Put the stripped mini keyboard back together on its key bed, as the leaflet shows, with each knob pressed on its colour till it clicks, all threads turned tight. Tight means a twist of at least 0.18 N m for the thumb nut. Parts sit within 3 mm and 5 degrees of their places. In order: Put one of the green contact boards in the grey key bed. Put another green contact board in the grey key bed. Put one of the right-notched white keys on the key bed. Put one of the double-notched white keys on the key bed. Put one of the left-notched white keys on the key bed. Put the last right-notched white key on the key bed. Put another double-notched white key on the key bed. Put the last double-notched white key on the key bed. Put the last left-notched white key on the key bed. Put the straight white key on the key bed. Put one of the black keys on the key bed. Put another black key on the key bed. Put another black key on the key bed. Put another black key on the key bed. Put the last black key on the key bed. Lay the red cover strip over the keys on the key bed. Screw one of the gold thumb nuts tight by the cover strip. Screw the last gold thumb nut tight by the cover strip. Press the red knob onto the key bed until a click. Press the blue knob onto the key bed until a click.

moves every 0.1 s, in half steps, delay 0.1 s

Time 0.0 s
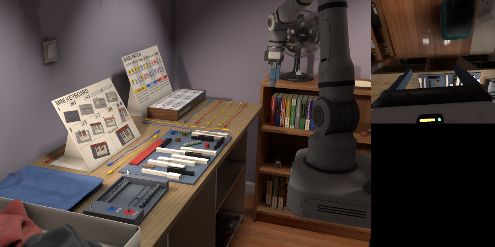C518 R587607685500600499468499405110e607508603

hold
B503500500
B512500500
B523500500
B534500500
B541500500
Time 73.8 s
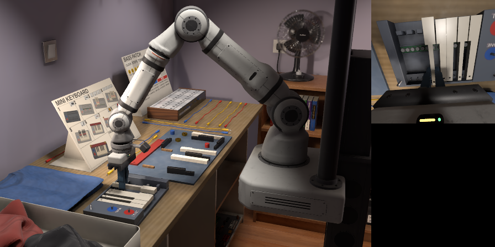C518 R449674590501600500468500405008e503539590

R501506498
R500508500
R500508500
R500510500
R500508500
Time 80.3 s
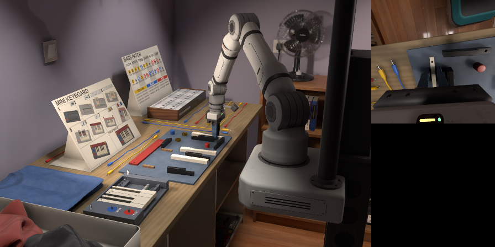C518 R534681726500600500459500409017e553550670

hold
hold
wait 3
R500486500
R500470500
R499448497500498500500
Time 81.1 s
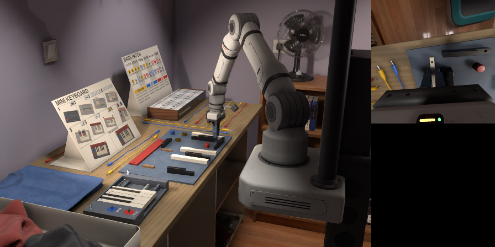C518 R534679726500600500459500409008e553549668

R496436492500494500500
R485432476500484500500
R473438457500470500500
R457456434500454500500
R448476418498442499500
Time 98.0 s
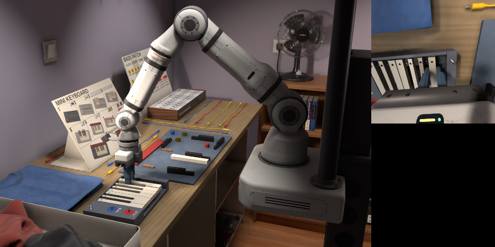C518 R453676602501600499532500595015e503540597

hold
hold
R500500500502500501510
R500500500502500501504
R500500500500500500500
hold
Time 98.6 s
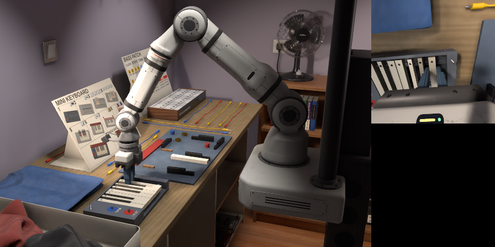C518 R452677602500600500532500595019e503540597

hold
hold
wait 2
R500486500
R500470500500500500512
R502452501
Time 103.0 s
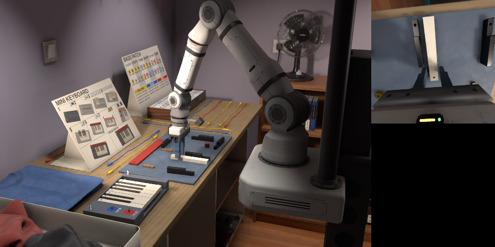C518 R494679668500600500465500406031e525536639

hold
hold
R503500499500500500469
hold
hold
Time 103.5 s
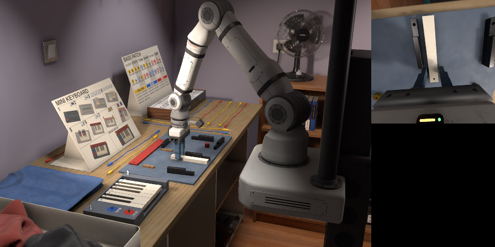C518 R494679668500600500465500406025e525537640

R500498500
hold
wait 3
R500486500
R500470500
R499452497
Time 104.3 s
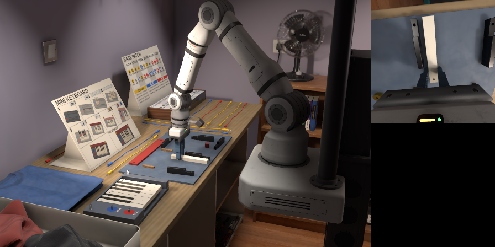C518 R494677668500600500465500406021e527535638

R495440490
R482438473
R466444450500498500500
R448464423
R435482401500498500500
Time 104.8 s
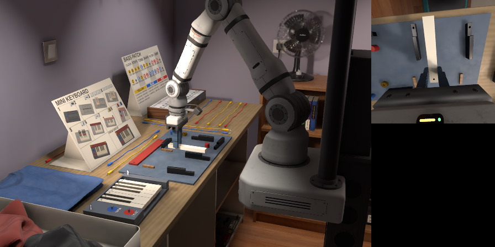C518 R490663661500600500466500406021e529526627

R427496388500498500500
R424498383498498499500
R423500380498498499500
R422500382
R422500382497496501500
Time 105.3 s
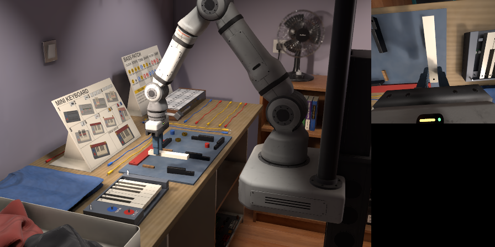C518 R471662633501600501467501406021e519527611

R427500388
R436504404
R450512424
R468524453
R483534475500498500500
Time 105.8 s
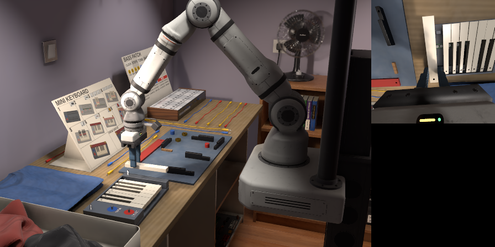C518 R454664608501600500468500405021e511532600

R494534492
R499528497500500500500
R500514500
hold
hold
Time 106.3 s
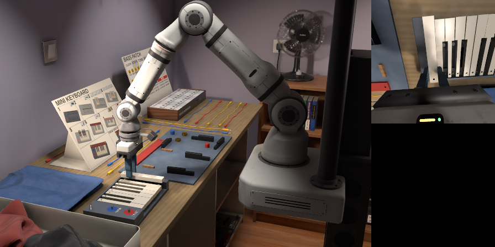C518 R453670607501600500469500405021e507536599

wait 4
R502502501
R502506501
R502508501
R500508500
R500506500
R500504500
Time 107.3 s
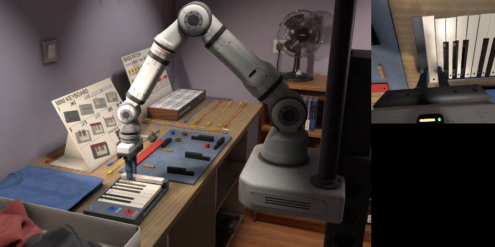C518 R454672607501600500469500405021e506537600

R500504500
R501506498
R501506498
R501506498
hold
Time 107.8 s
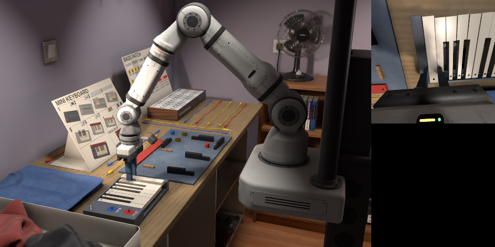C518 R453673607501600500469500405021e506537600

hold
hold
R502500501500500500510
R502500501500500500504
hold
hold
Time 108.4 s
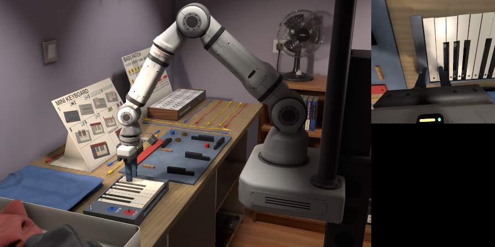C518 R454673607501600500469500405026e506538600

hold
hold
hold
R500488500
R500474500500500500495
R501458503
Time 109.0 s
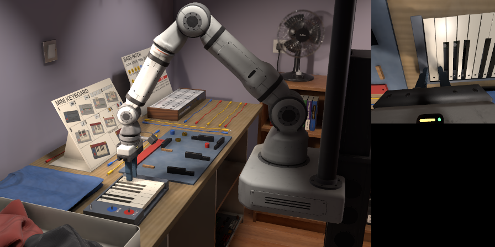C518 R454670607501600500469500405020e507536599

R507452511
R517458531
R531468557
R547484586
R560494608500502500500
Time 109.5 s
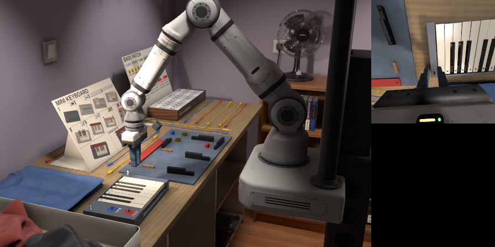C518 R459662617501600500469500405020e515530605

R566500620
R569500625
R568500627
R570500628503502499500
R570500628
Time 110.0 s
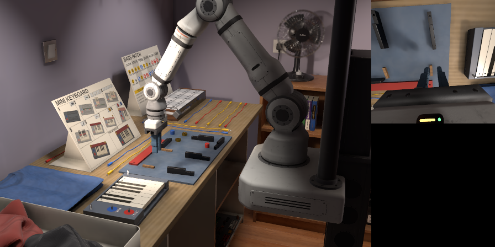C518 R477662649500600499467500405020e524528622

R570500628
R570500628500502500500
R570500628
R568498629
R568500627
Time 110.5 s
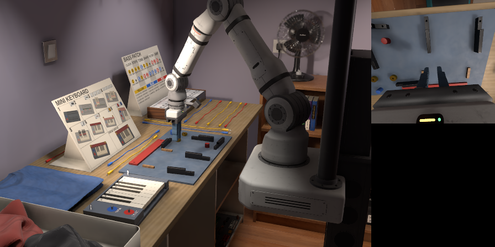C518 R496662684500600499466499406020e534530639

R568500627503502499500
R570502628
R567508625
R563518617
R550532594
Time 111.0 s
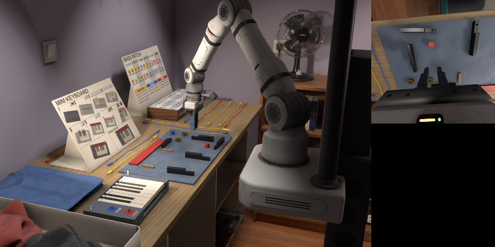C518 R512664712500600499465499406020e543538655

R537540570
R520540539
R509530518502502501500
R501516504
R500506500
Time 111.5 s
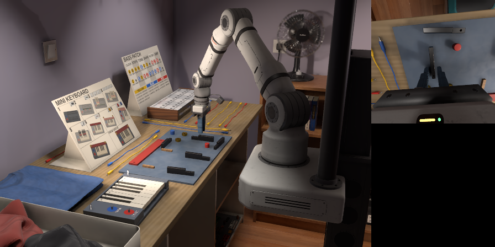C518 R517672722500600500465500406020e545546663

hold
R500500500
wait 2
R499504502
R499510502
R499518502
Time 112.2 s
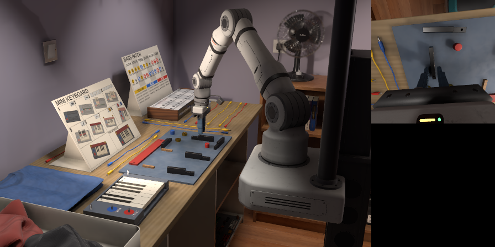C518 R517673722500600500465500406020e544547664

R499522502
R500522500
R500516500500498500500
R500508500
hold
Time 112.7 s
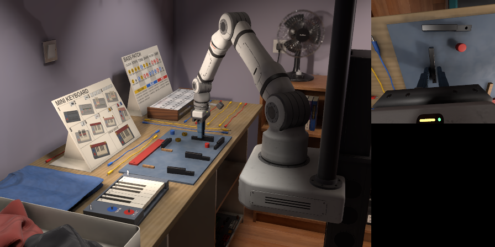C518 R517678722500600500465500406020e544549665

hold
R500500500500500500480
hold
hold
hold
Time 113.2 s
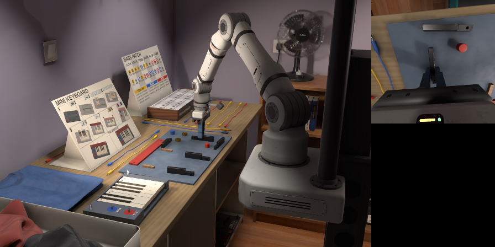C518 R517678722500600500465500406011e544550665

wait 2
R500486500
R501470498
R499450497
R497442490
R486442472
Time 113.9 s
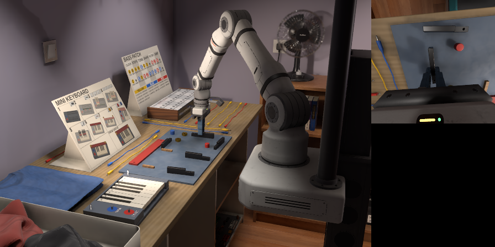C518 R517669721500600500465500406010e545544662

R476450447
R461468417
R450486394
R444498381
R441500378
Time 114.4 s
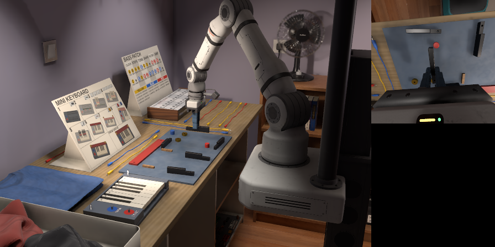C518 R507662700500600501465501406010e540533648

R441500376
R441500376498498499500
R441500376
R439500375
R439500375
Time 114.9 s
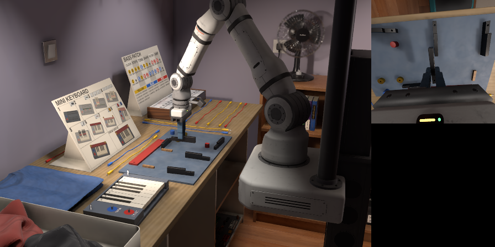C518 R493662672501600500466501406010e531528632

R441500376
R441500376
R439500375497498501500
R440498373
R440500373
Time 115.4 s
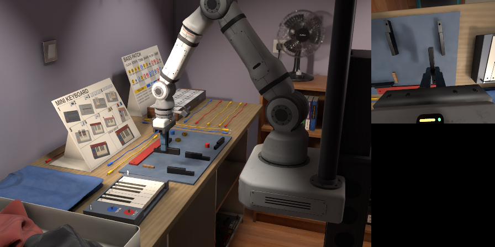C518 R476662637501600500467500406010e523526615

R439500375
R439500375
R439498375
R439500375498498499500
R439500375
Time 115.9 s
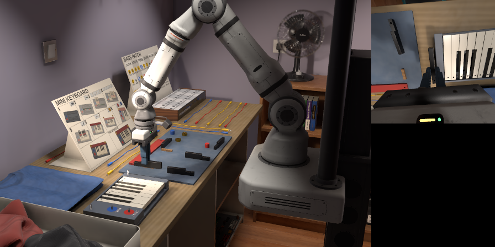C518 R461662606501600500467501405010e515528598

R439500375
R441500376
R443500383
R452502401
R463506424
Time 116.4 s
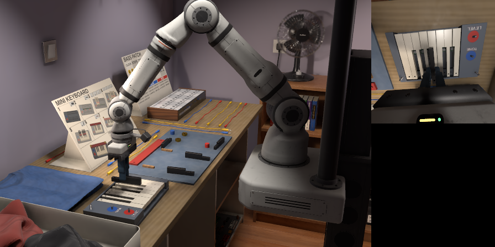C518 R448662578502600500468501405010e508534582

R478516454
R488526479
R496528494
R498524499
R500514500499498502500
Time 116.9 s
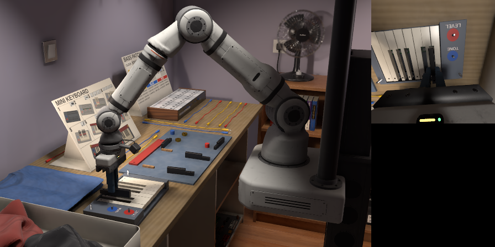C518 R443668570501600500468500405010e504539579

hold
hold
hold
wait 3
R498506499
R497510501
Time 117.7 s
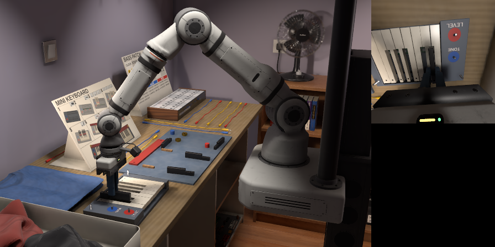C518 R443669570501600500468500405010e504540579

R497512501
R498510499
R500508500
R500508500
R500512500
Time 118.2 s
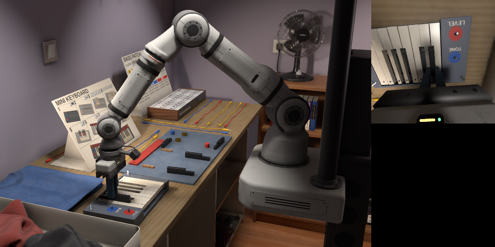C518 R443671570501600500468500405010e502541579

R500512500
R500510500
R500508500
hold
hold
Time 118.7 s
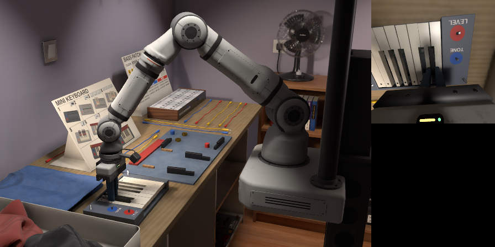C518 R443674570500600500468500405010e501543579

hold
R500502500500500500510
R500502500500500500504
hold
hold
hold
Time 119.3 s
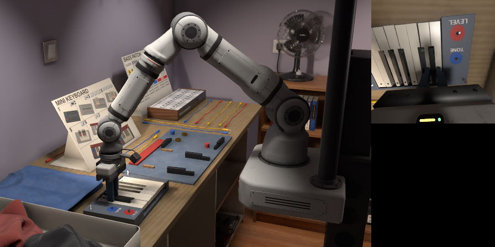C518 R443674570500600500468500405014e501543579

hold
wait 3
R501490498
R500476500500500500506
R501458504500502500500
R504450512500504500500
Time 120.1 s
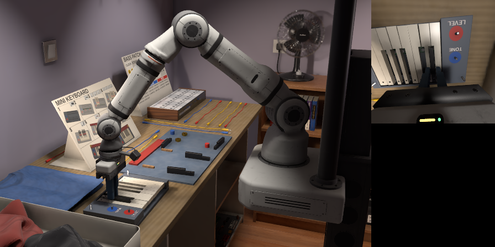C518 R443670570501600500468500405016e503540579

R509454535500512500500
R516466563500520500500
R524482597500530500500
R531494619500538500500
R535500633500542500500
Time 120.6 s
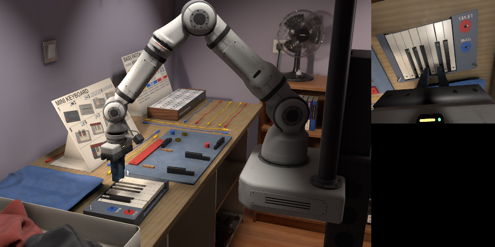C518 R448662589500600500450500414020e509533589

R535500637501544498500
R535500637501544498500
R535500637500544500500
R537500638502544501500
R536498640502544501500
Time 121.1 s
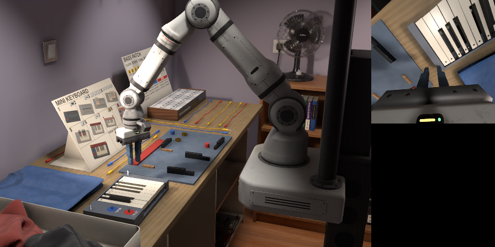C518 R457662623500600499420499439020e514531608

R535500639503544499500
R535500639501544498500
R535500637501544498500
R535498637502544501500
R535500637502544501500
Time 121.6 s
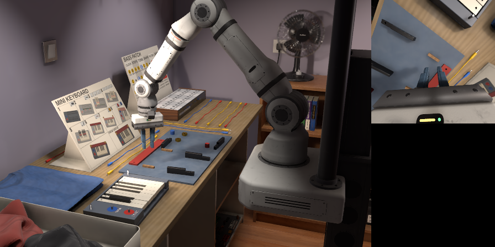C518 R467662662500600499402500478020e519533626

R535500639502544501500
R535500639503544499500
R535500637501544498500
R535508633500542500500
R531518625502540501500
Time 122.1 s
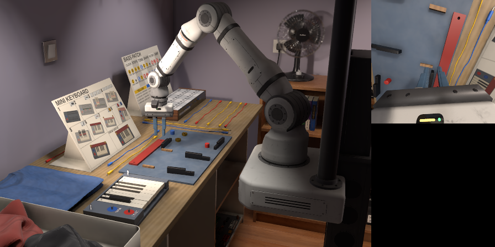C518 R476663696500600499401500517020e524541645

R526532602502534501500
R519540574502524501500
R511540542502514501500
R504530518
R501516504
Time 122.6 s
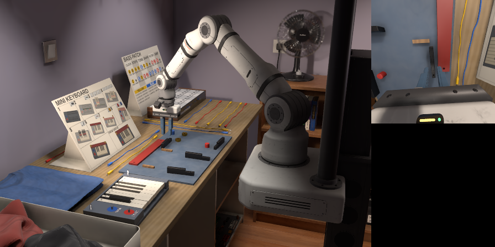C518 R480672710500600500405500532020e525552655

hold
hold
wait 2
R501506498
R503512497
R503520497
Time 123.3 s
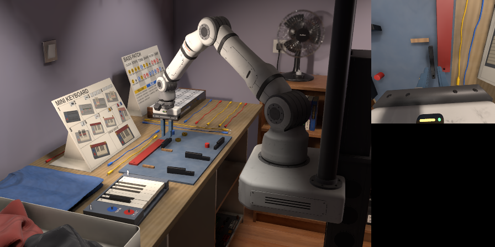C518 R480673710500600500405500532020e525552656

R503522499
R500520500
R500514500
R500508500
hold
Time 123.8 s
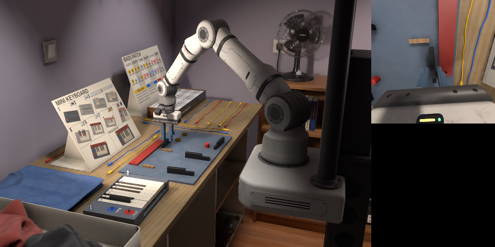C518 R480678709500600500405500532020e524555657

hold
R500498500500500500480
hold
hold
R500500500
hold
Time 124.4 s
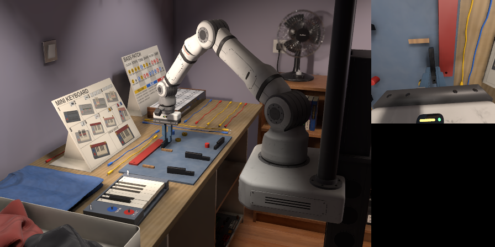C518 R480678709500600500405500532010e524555657

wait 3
R500486500
R500472500
R499452496500498500500
R499442489500496500500
R493440470500490500500
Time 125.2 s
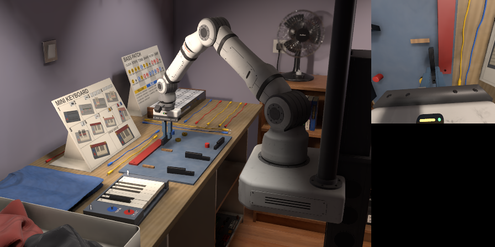C518 R480671709500600500405500531010e526550654

R487450445499482497500
R477468414499472497500
R470486390500464500500
R467496376500458500500
R467498370500456500500
